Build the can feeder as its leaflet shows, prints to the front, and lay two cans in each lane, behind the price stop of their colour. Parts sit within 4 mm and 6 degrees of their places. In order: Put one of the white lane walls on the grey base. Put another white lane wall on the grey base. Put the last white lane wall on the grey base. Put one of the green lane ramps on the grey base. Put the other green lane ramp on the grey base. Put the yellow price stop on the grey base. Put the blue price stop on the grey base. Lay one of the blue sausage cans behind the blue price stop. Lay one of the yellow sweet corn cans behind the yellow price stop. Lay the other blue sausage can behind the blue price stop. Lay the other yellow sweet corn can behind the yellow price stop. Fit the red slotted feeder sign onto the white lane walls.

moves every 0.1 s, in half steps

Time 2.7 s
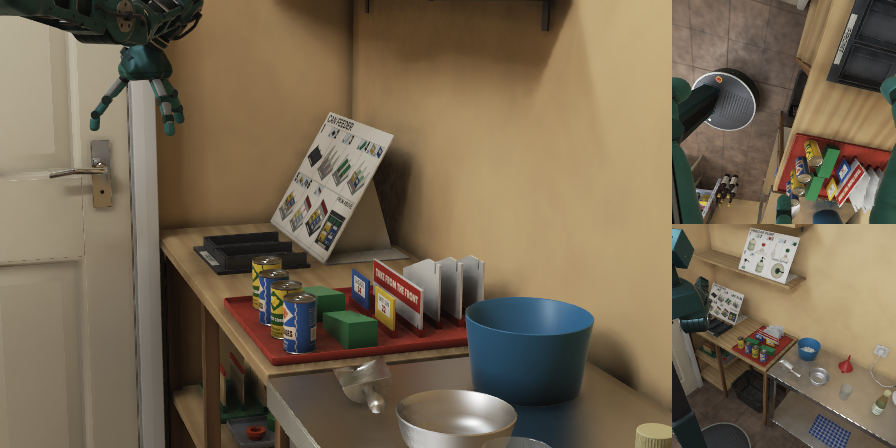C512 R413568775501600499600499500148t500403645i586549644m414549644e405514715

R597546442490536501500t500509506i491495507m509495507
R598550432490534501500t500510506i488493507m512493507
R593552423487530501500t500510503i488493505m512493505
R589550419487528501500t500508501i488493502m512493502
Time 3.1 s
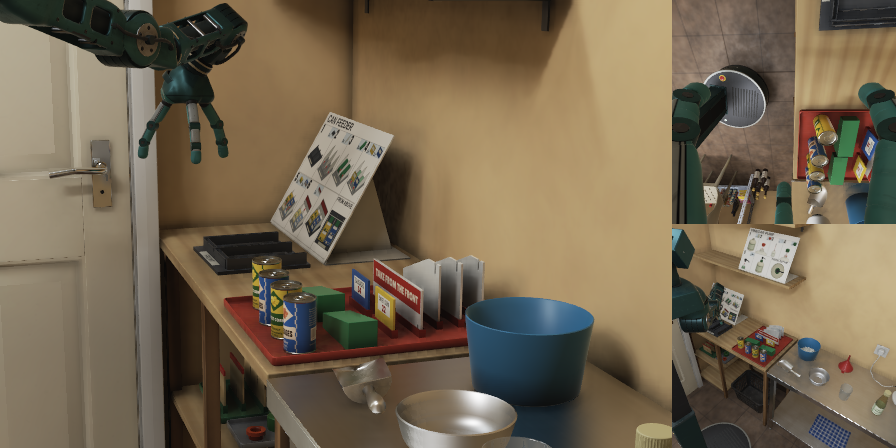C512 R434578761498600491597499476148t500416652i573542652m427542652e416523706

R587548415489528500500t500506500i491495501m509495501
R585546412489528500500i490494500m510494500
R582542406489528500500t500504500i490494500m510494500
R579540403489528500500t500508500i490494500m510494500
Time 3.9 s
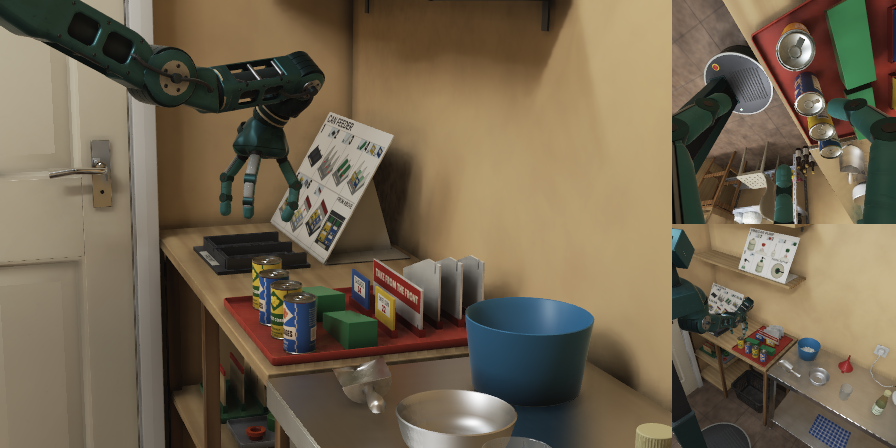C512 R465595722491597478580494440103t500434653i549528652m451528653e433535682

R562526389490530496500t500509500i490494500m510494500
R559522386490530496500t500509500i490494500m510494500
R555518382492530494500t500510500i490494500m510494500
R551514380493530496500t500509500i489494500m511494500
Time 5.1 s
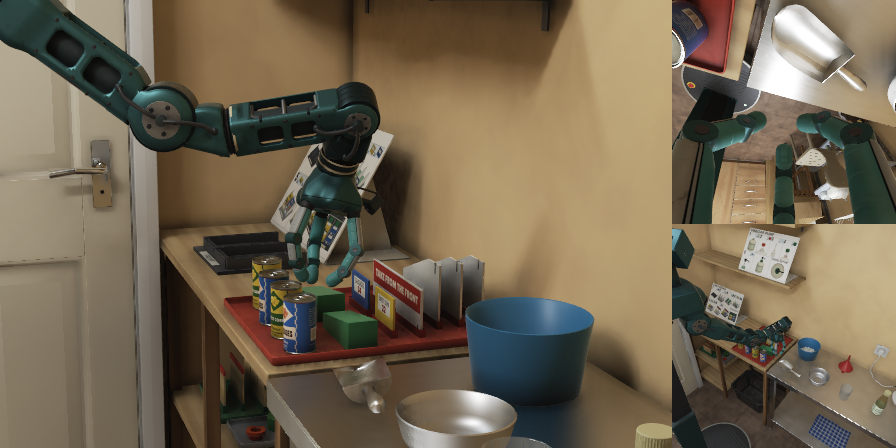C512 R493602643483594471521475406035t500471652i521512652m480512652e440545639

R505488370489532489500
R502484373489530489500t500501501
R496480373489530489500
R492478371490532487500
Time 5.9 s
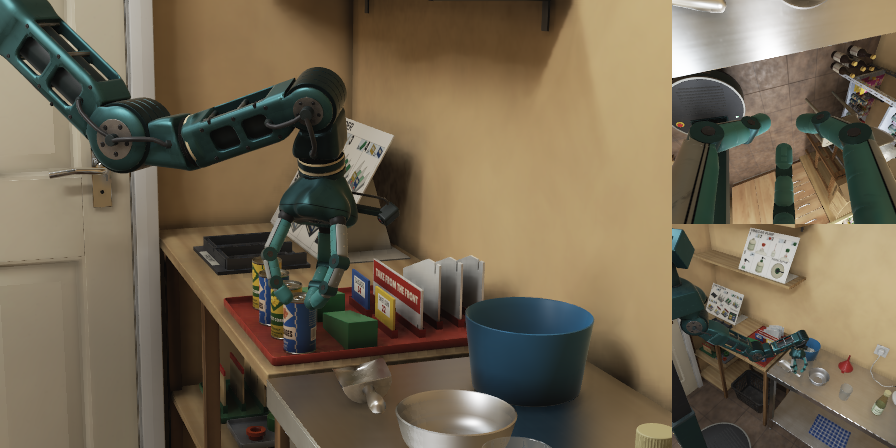C512 R490594587486592465470462413031t500476652i520512652m480512652e433548614

R473466378485530481500
R469462379485530481500
R465462381483530480500
R463460382483530477500
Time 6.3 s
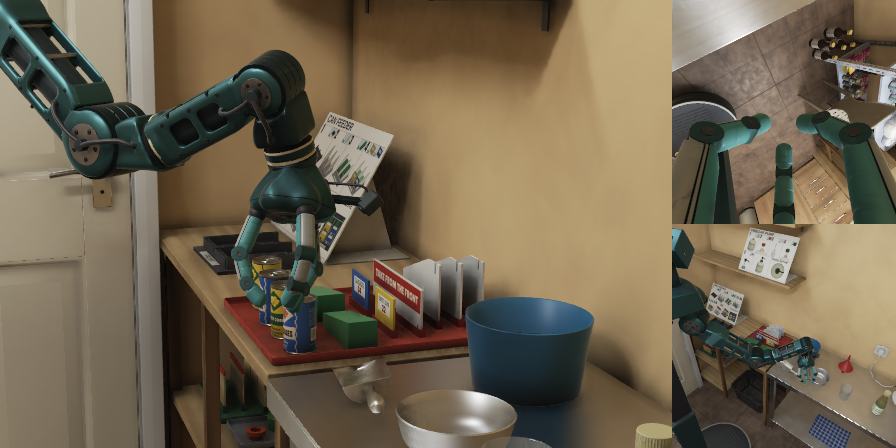C512 R483585557490590457443459429031t500476652i520512652m480512652e427548604

R460458385483528477500
R458456385482528479500
R456454389482528479500
R455456396482526479500
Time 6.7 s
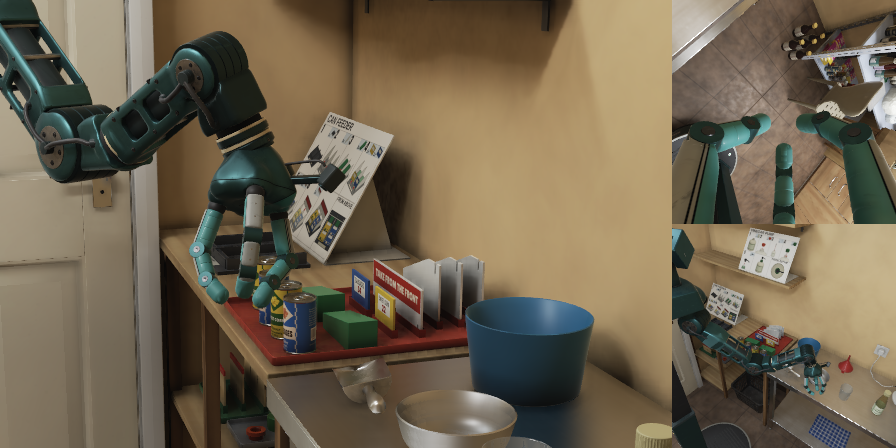C512 R474576532494585448423463448031t500476652i520512652m480512652e420548595

R462460412483522483500
R467468429486518486500
R477478450490514490500
R486486469493508493500
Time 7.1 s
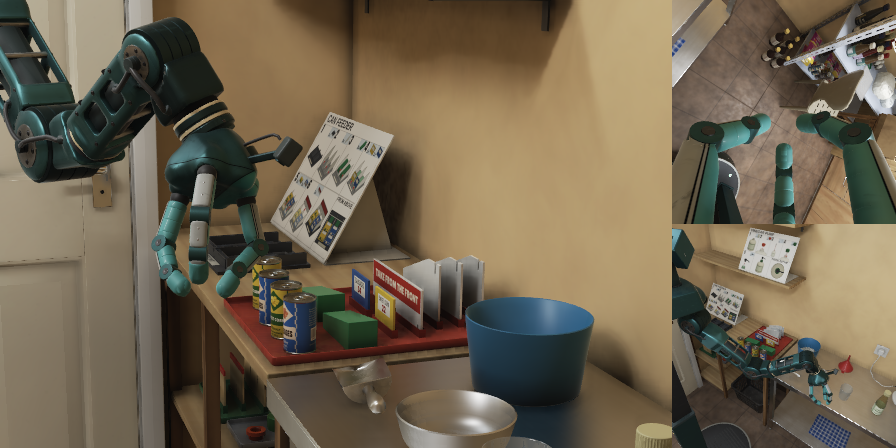C512 R466568516495580440413468463031t500476652i520512652m480512652e416546589

R495492486496504496500
hold
R500500500
hold
hold
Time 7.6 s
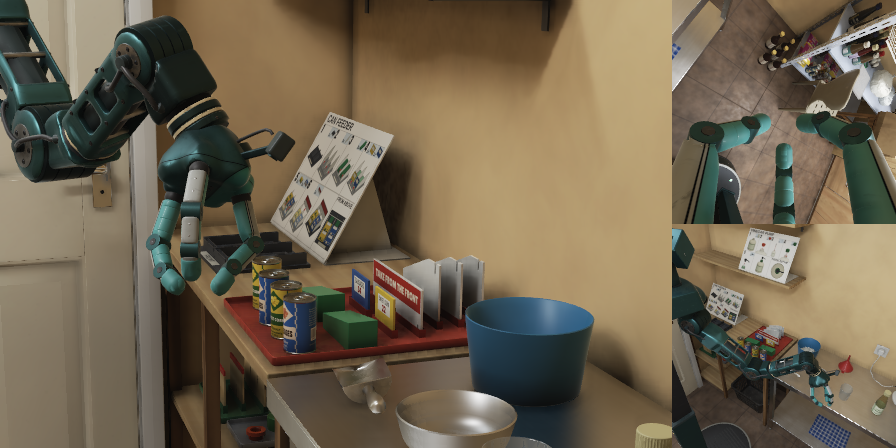C512 R466567514496579439412469465031t500476652i520512652m480512652e415546589

R500508500e500508500
R500522500e500522500
R499538501e500536500
R499550501e500544503
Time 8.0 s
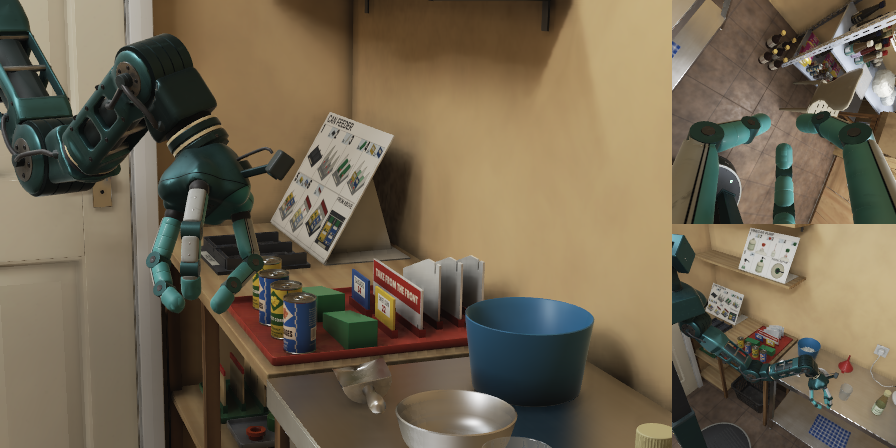C512 R466573514496579439412469465031t500476652i520512652m480512652e415551589

R500552500e499546504
R500546500e501542501
R500538500e501540499
R500538500e501540499
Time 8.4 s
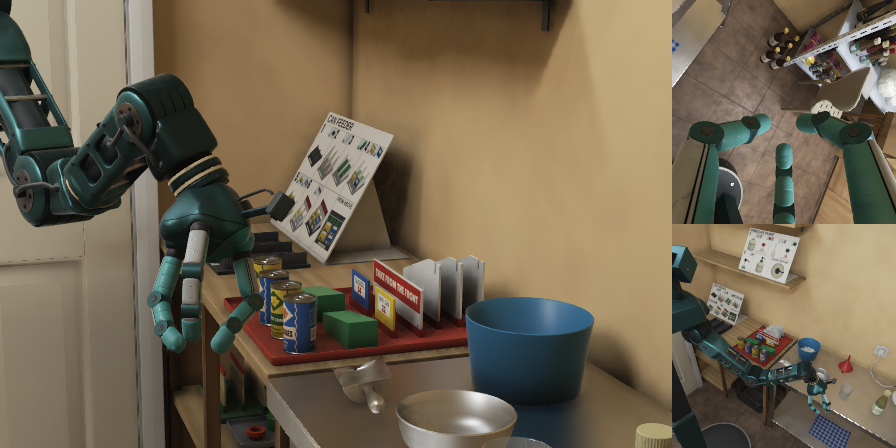C512 R466583514496579439412469465031t500476652i520512652m480512652e415560589

R501540501e500540500
R501540501e501540501
R500540500e500540500
R500532500e503538497
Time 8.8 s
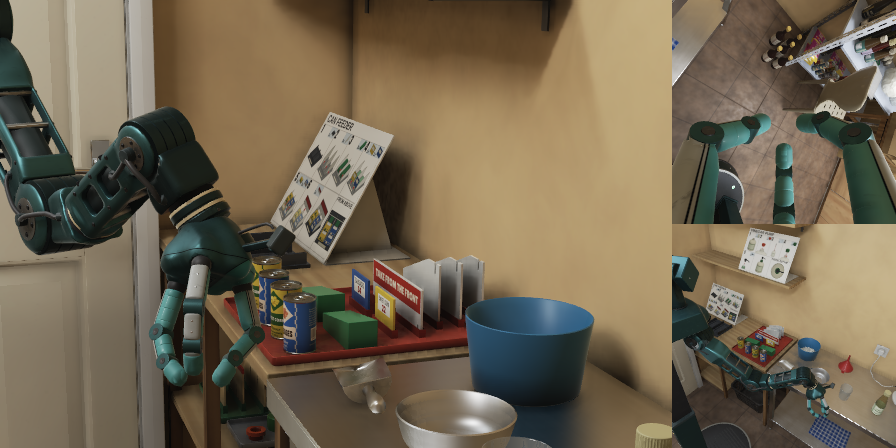C512 R466592514496579439412469465031t500476652i520512652m480512652e415569589

R500518500e503526497
hold
hold
hold
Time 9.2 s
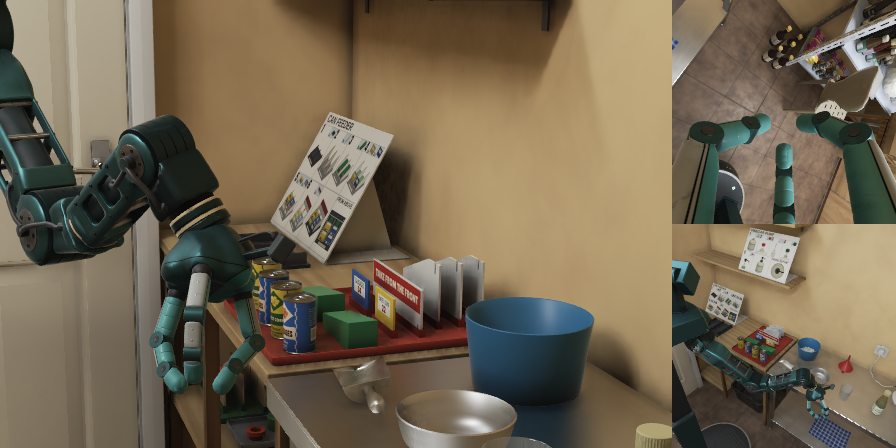C512 R466593514496579439412469465031t500476652i520512652m480512652e415572589

hold
hold
B500500502
B500500507
B500500514
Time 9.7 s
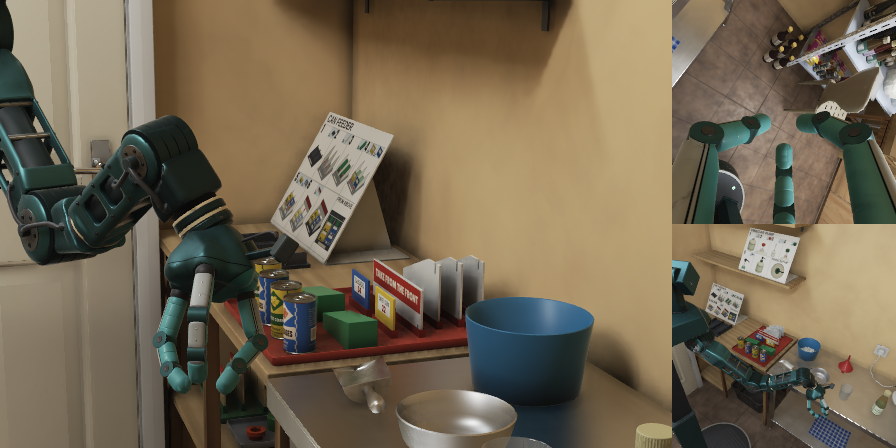C512 R467593516497579439412469464031t500476652i520512652m480512652e415572589

B500500522
B500500529
R500500503 B500500536
B500500543
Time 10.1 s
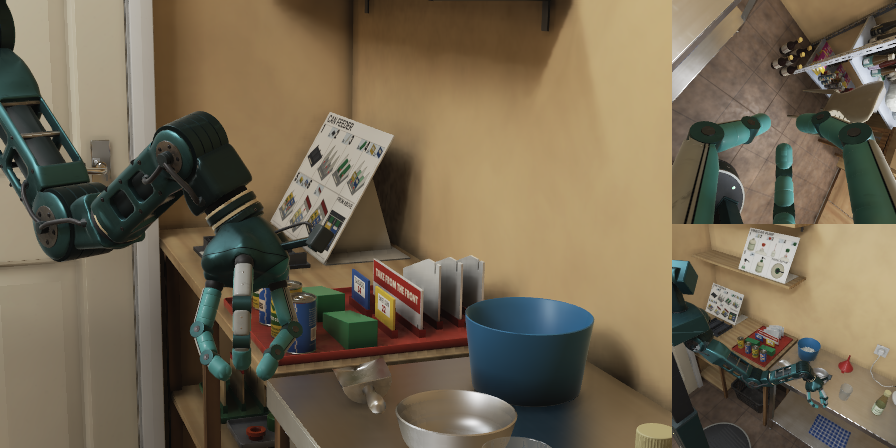C512 R478593527502579439416469456031t500476652i520512652m480512652e419572594

R501500502 B500500549
B500500554
R501498502 B500500559
B500500564
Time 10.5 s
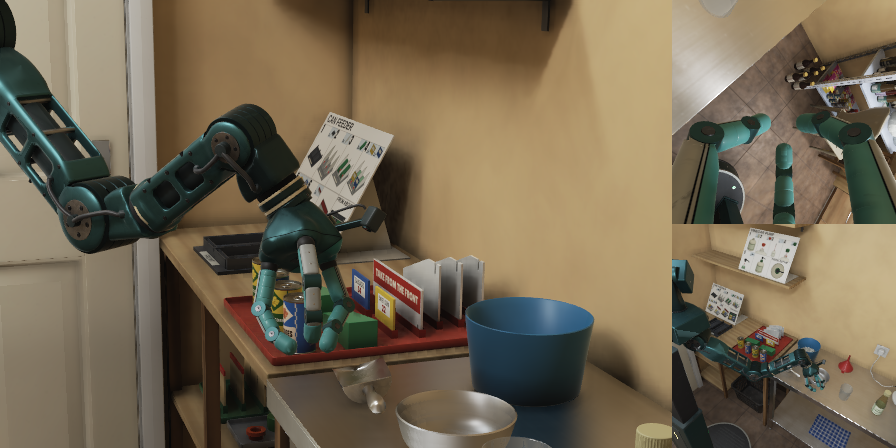C512 R495593549512579440424469443031t500476652i520512652m480512652e425572605

R501500502 B500500569
B500500573
R499500503 B500500577
B500500580
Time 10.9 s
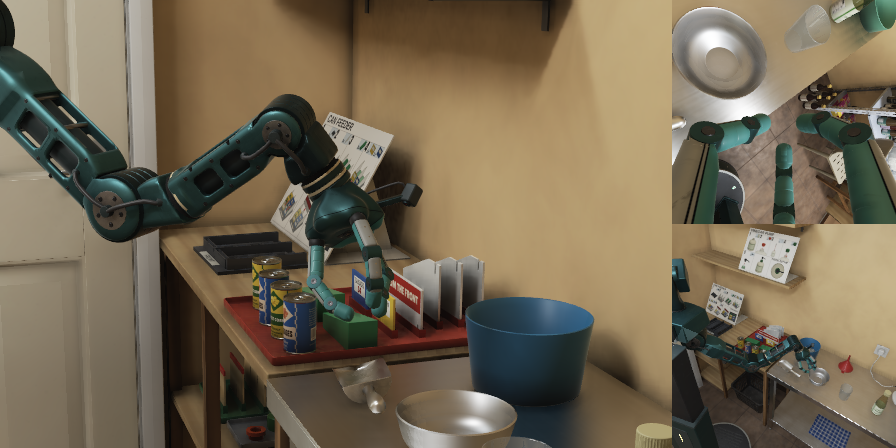C512 R509593578524579444436469430031t500476652i520512652m480512652e430572621

B500500582
B500500583
B500500585
B500500586
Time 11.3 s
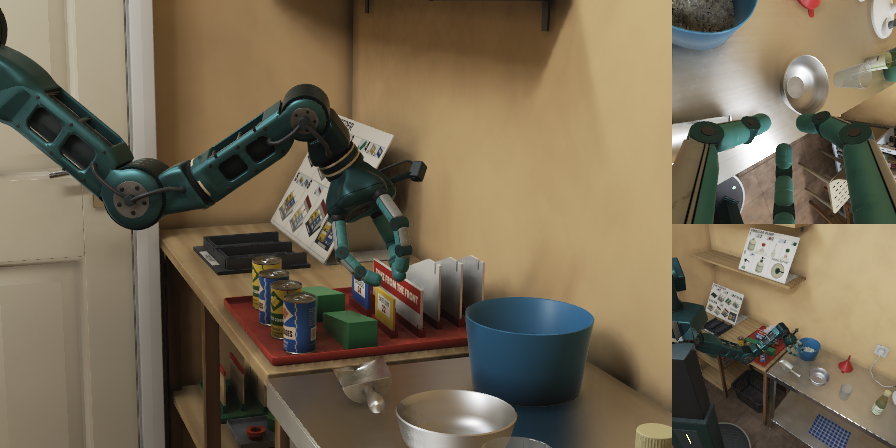C512 R519593623538579452458469415031t500476652i520512652m480512652e431572641

B500500586
B500500585
B500500584
B500500582
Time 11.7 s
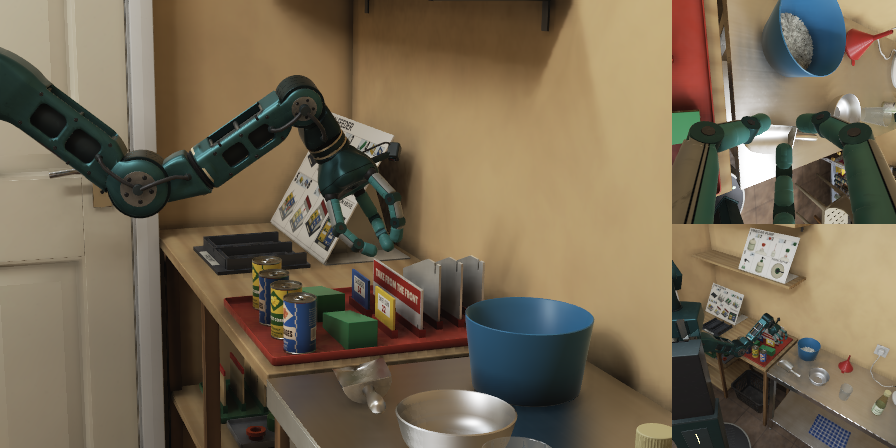C512 R517593665549579463481469407031t500476652i520512652m480512652e427572660

B500500579
B500500576
B500500572
B500500568
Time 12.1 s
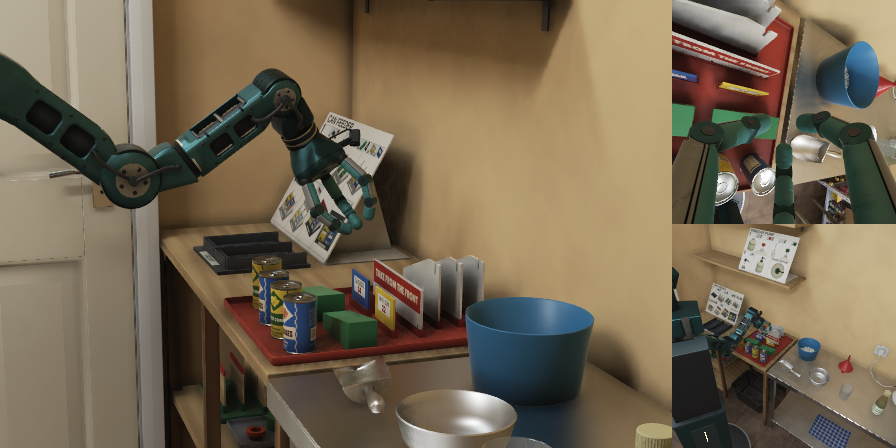C512 R506593700556579475502469405031t500476652i520512652m480512652e420572676

B500500563
B500500558
B500500553
R501500498 B500500547
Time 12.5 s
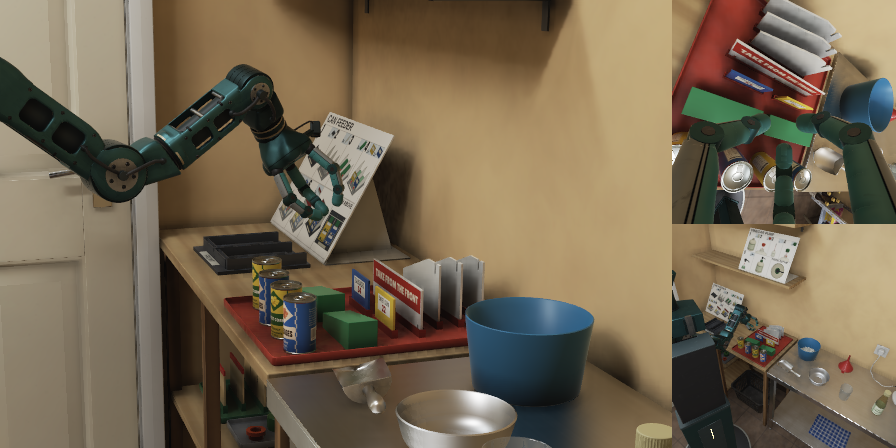C512 R493593725559579485518469407031t500476652i520512652m480512652e412572687

B500500540
B500500533
B500500527
R501500498 B500500520
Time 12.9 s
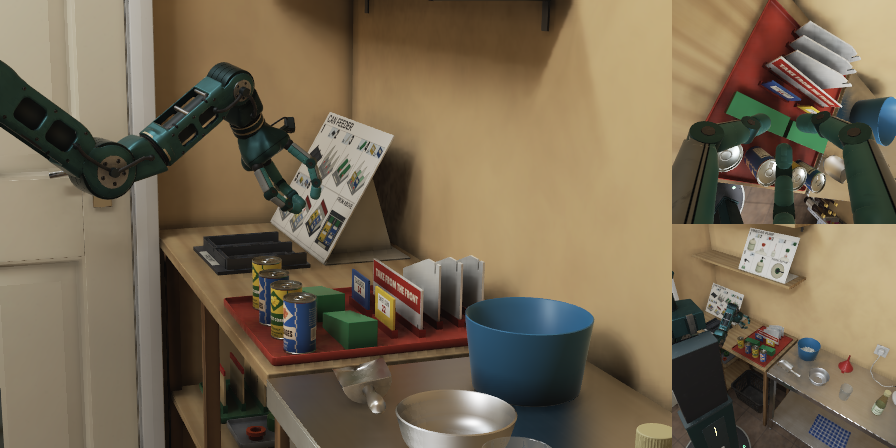C512 R485593737560579490526469409031t500476652i520512652m480512652e406572693

B500500512
R503500497
B505500495
B515500484
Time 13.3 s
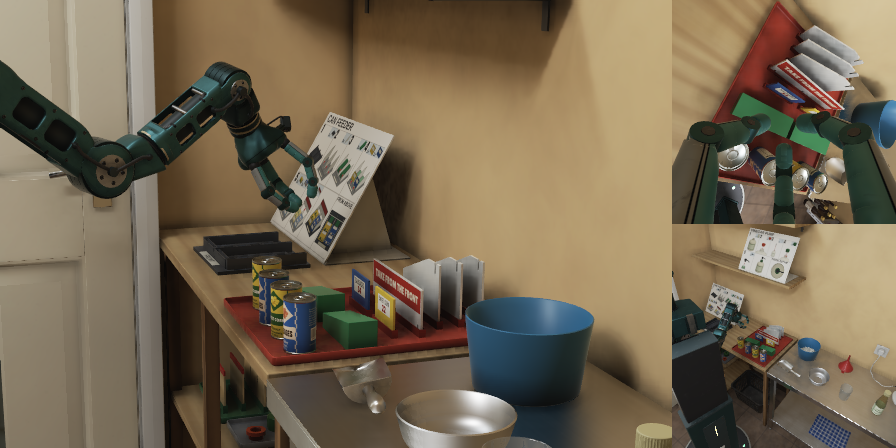C512 R484593739560579491528469409031t500476652i520512652m480512652e405572694

R500500503 B526499472
B537499460
R502504507 B546498450
B554497442
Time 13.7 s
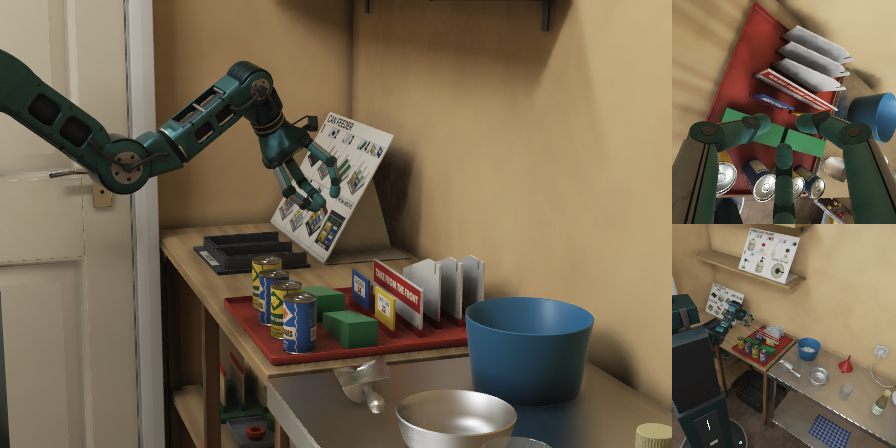C512 R496593739559579484516469406031t500476652i520512652m480512652e411572703

B560496435
B565496431
B567496429
R502500501 B567496429
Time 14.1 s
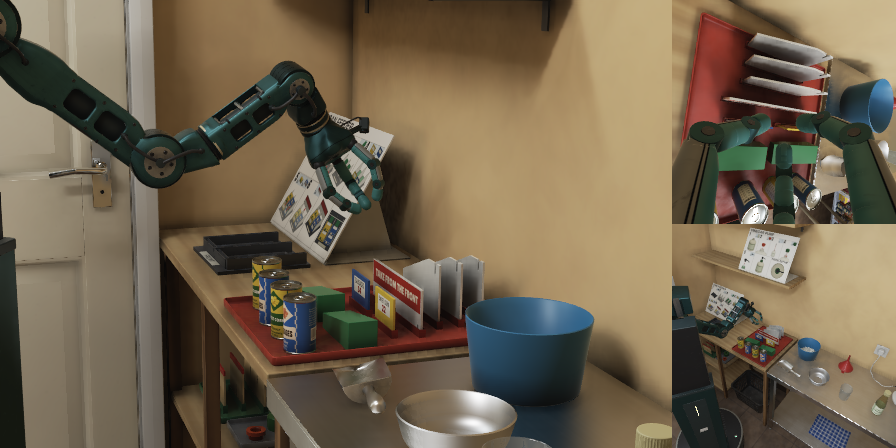C512 R512593735555579473499469405031t500476652i520512652m480512652e424572717

B566496430
B562496434
B556496440
B548497448
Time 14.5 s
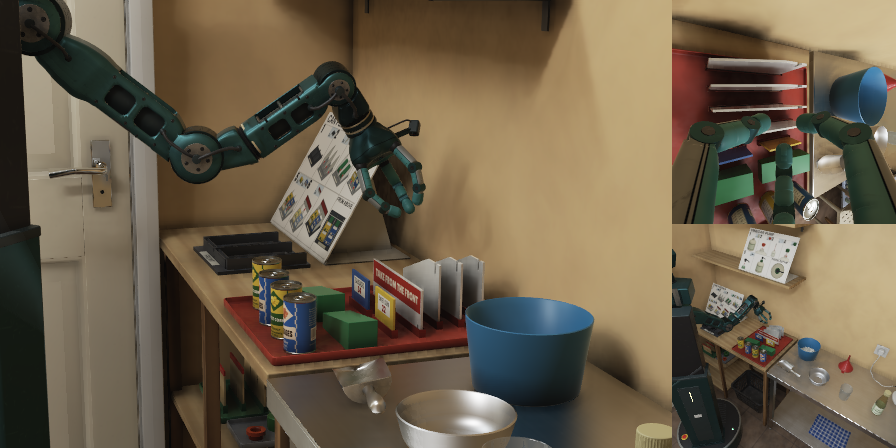C512 R532593728547579462478469408031t500476652i520512652m480512652e440572728

R498500498 B540498459
B530498470
R496498499 B519499481
B508499493
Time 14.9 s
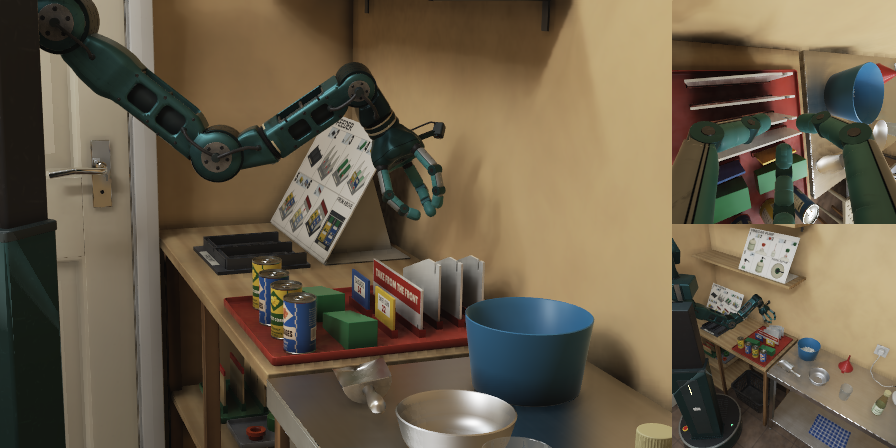C512 R539594725544579458470468410031t500476652i520512652m480512652e448572732

R496496498
hold
hold
hold
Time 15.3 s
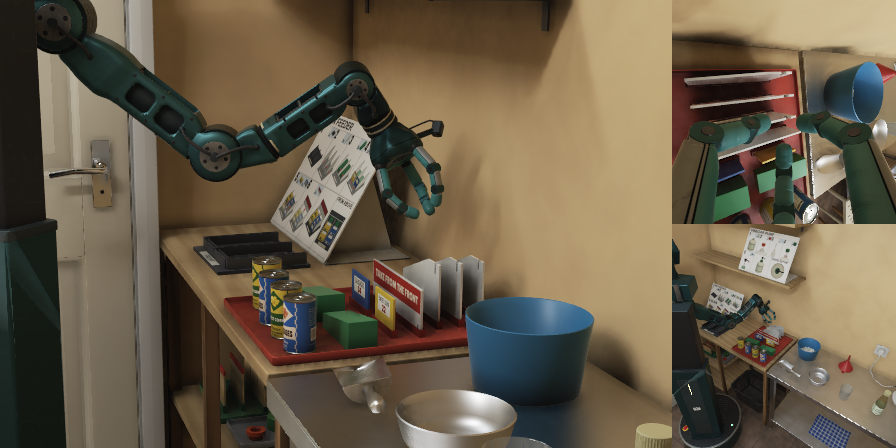C512 R538593724545579458470469410031t500476652i520512652m480512652e449572733

R502502504
hold
hold
hold
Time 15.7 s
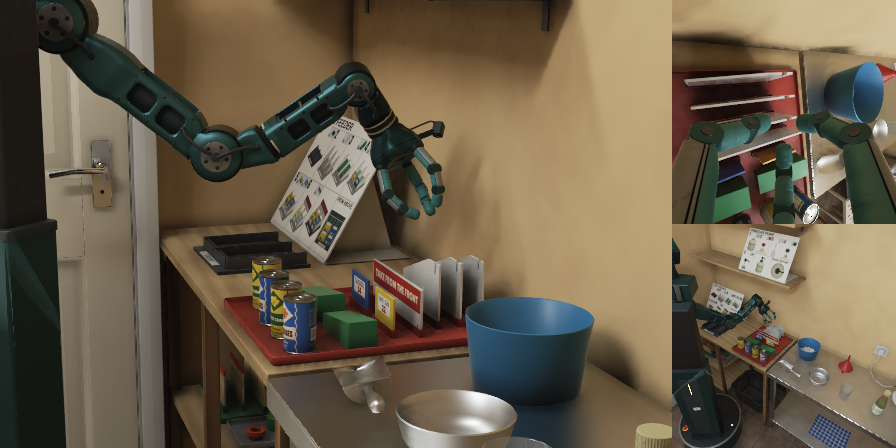C512 R538593724544579458470469410031t500476652i520512652m480512652e449572733

E494500
E474501
E445502
E413502
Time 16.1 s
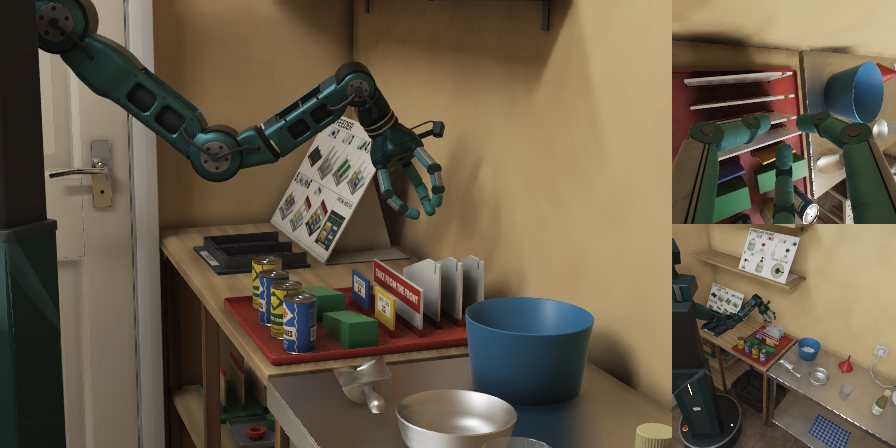C512 R538593724544579458470469410031t500476652i520512652m480512652e449572733

E383503
E361504
E346504
E342504
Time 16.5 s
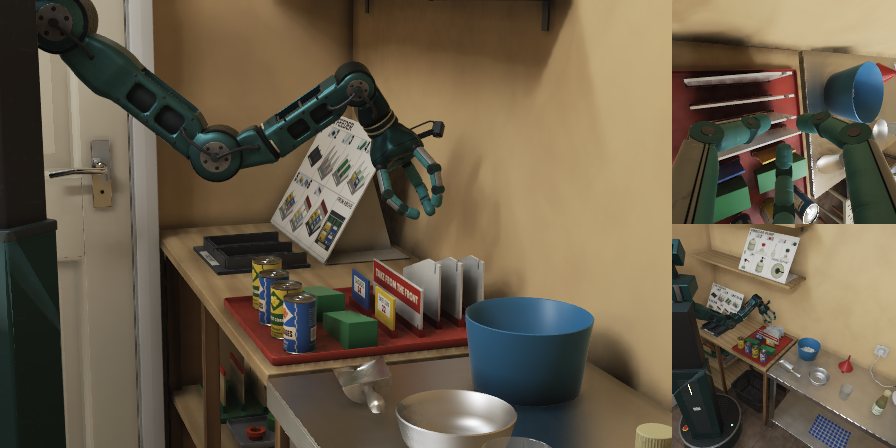C512 R538593724544579458470469410031t500476652i520512652m480512652e449572733

E349504
E365504
E390503
E421502
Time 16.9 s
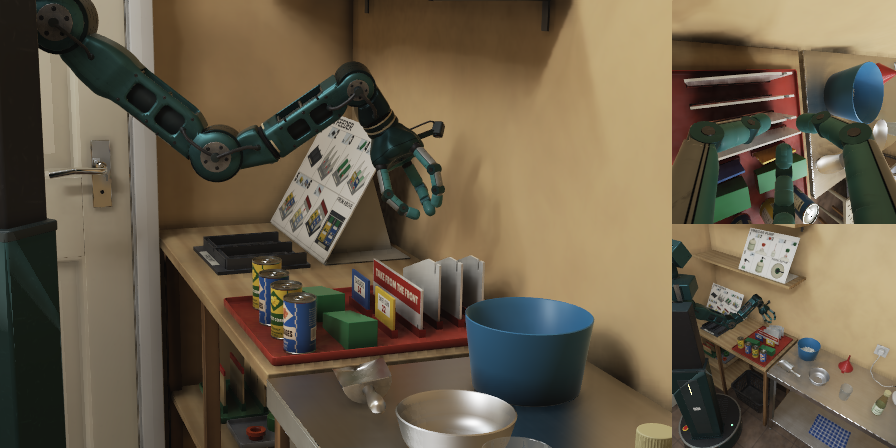C512 R538593724544579458470469410031t500476652i520512652m480512652e449572733

hold
hold
hold
hold
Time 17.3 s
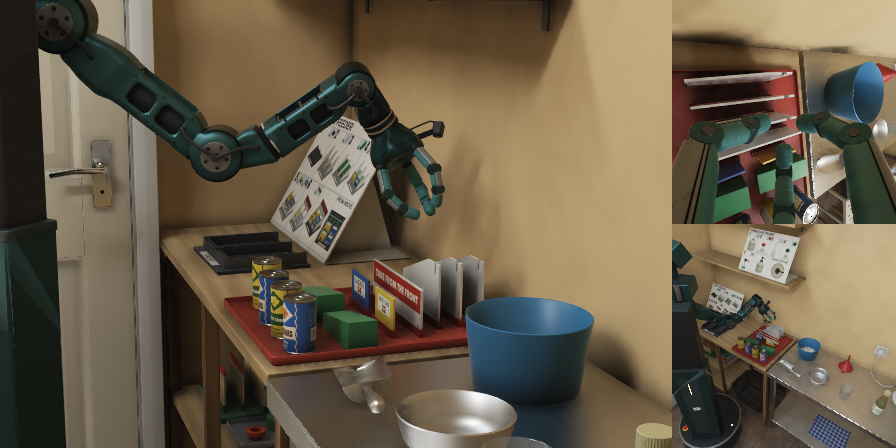C512 R538593724544579458470469410031t500476652i520512652m480512652e449572733

hold
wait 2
R498506499507510498500
R499512498514522496500
R497520495521534492500
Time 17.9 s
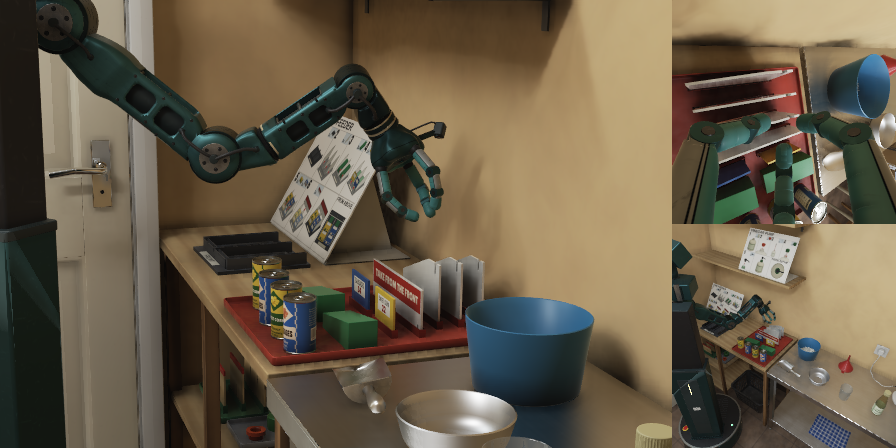C512 R538594724542581459463474411031t500476652i520512652m480512652e448573733

R496524493528542489500
R496528491534548489500
R496532491537552488500
R496534493535554485500
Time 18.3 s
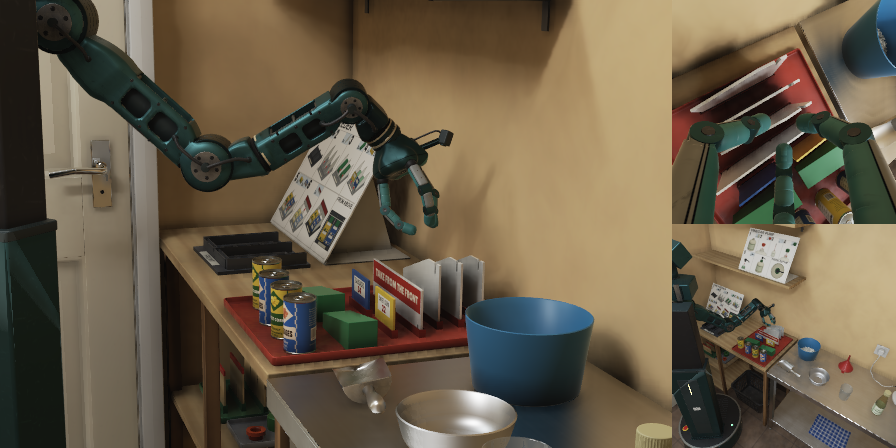C512 R537601723536587465433498426031t500476652i520512652m480512652e444577731

R494534492535552485500
R496532493533546487500
R498532493528540489500
R497540495519526493500
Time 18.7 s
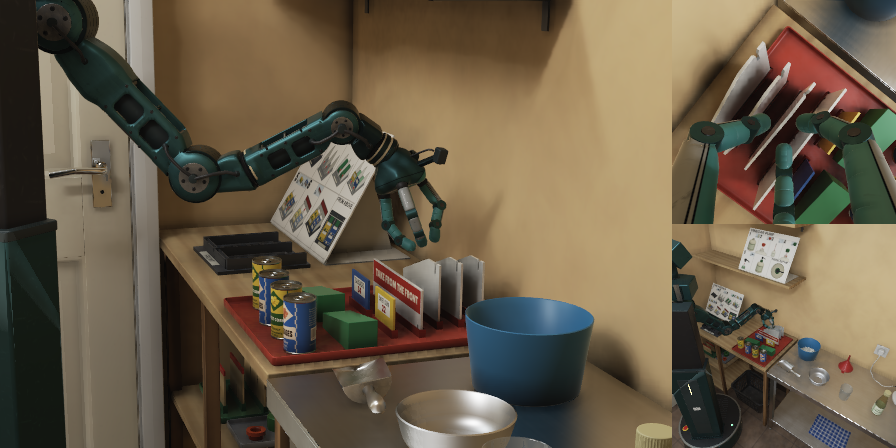C512 R536608721533591474412520456031t500476652i520512652m480512652e440581731

R499546498509512496500
R498548499
R500540500
R500524500
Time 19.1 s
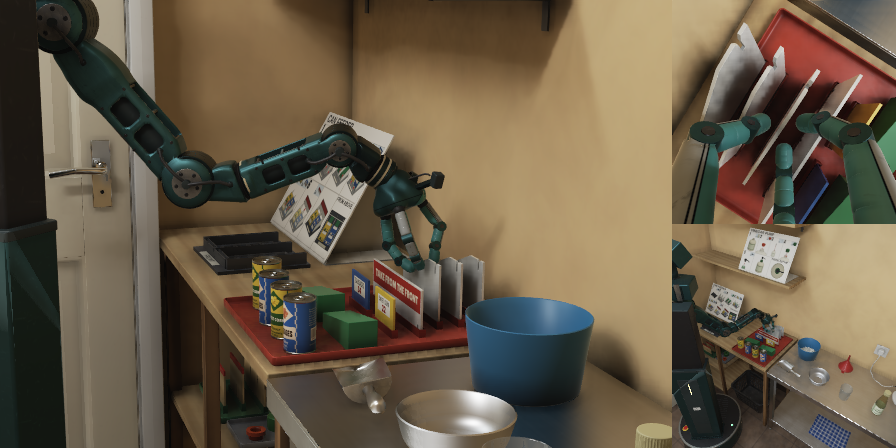C512 R536617721533591476411523462031t500476652i520512652m480512652e437583730

hold
hold
hold
R501500502t500501500
Rt500503499i495497498m505497498
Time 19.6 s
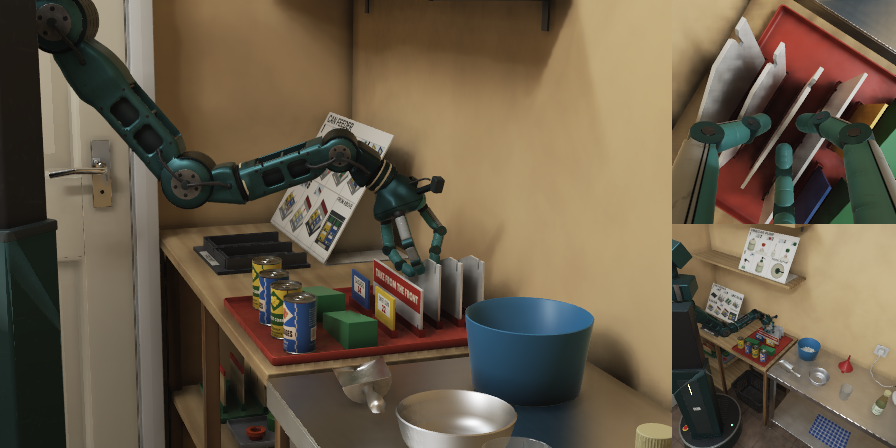C512 R536619721533591476411523461030t500476652i520512652m480512652e437584731

R501500502t500501500i498499500m502499500
Rt500503500i496498500m504498500
Rt500503501
Ri496498500m504498500
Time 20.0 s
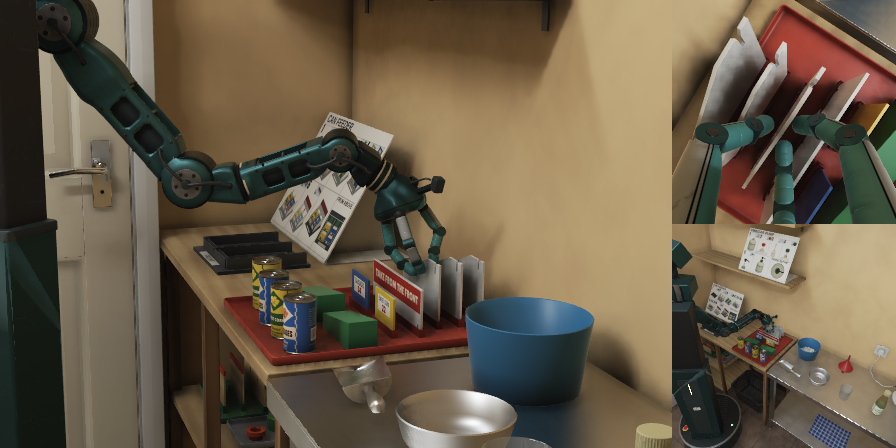C512 R537619721533591476411523461022t500480652i516509652m484509652e437583731

Rt500504500i496498500m504498500
Rt500505500i496498500m504498500
Rt500505500i496498500m504498500
Rt500504500i496498500m504498500
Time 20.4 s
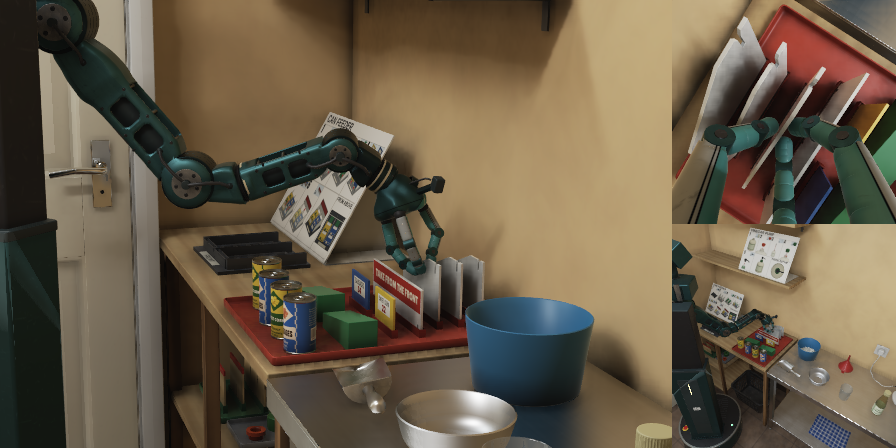C512 R537619721533591476411523461011t500485652i512507652m488507652e437583731

Rt500505500i496498500m504498500
Rt500505500i496498500m504498500
Rt500499500i496497500m505497500
R500500500t500499499i495497499
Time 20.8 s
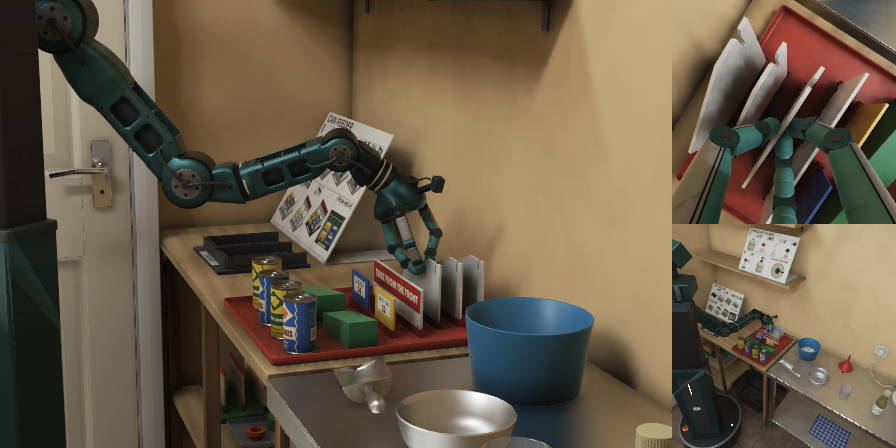C512 R536618721534591476411523461006t500486653i508505653m492505653e437583731

Rt500503499i498499499m503499499
Rt500510497i493496496m507496495
Rt500514494i487493491m513492491
R500496500t500516492i484491489m517490488
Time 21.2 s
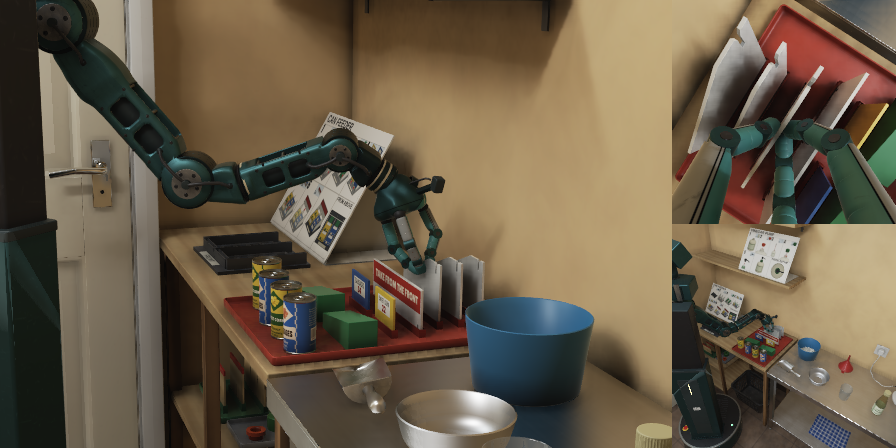C512 R536619721533591476411523461002t500487653i506504652m493504652e437583731

R500476500m516491489
R499454504
R488440521498494499500
R470440546498486501500
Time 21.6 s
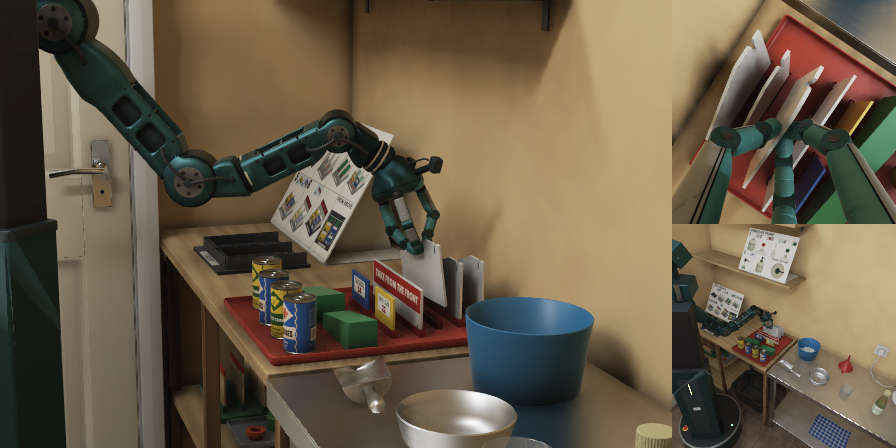C512 R535609724534591477412522458001t500488653i506503652m494503652e438583731

R450456573497476503500
R433474595496468505500
R426488606496466505500
R428494606496464505500
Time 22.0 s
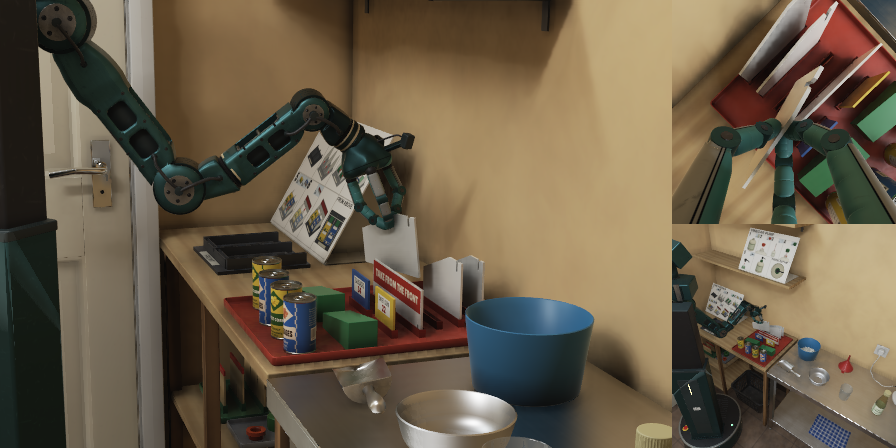C512 R521603745537591482423519439001t500488653i506503652m494503652e431587737

R428498606494464505500
R428498606494464505500
R428498606496466505500
R430496607496466505500
